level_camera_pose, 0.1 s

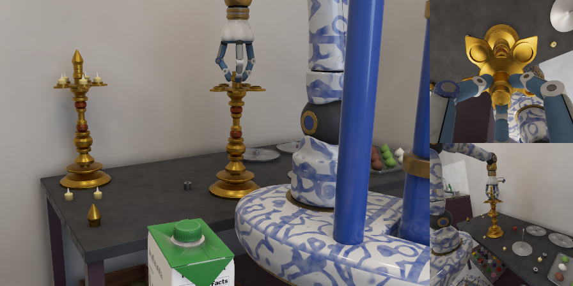R 59 116 1231, 0 100 0, 90 0 -43, 25, tips 0 -21 146, 18 9 146, -18 11 145. Base. Camera 443, 0 24 97, 100 0 0
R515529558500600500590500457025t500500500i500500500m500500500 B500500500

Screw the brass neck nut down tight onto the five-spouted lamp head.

R515529557500600500572500431010t500510496i487495494m508493496
